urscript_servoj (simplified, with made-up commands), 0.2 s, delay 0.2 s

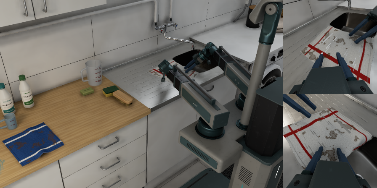R joints 26 78 78 41 -81 -80, 652 -294 16, 43 51 -74, 77 -64 0, 48. L joints -16 60 66 37 -49 -48, 679 -122 49, 51 -61 -60, -76 -65 1, 44. Torso joints 548. Camera -625 1175 1073, 65 -53 -55, -63 -78 0
right: servoj([0.4589, 0.078, 0.078, 0.7242, -1.4083, -1.3962])
right: rq_move(102)
left: servoj([-0.2803, 0.060, 0.066, 0.6374, -0.8466, -0.8351])
left: rq_move(114)
set_torso([0.548])

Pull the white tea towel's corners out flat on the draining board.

left: servoj([-0.3204, 0.071, 0.077, 0.4890, -0.9196, -0.7229])
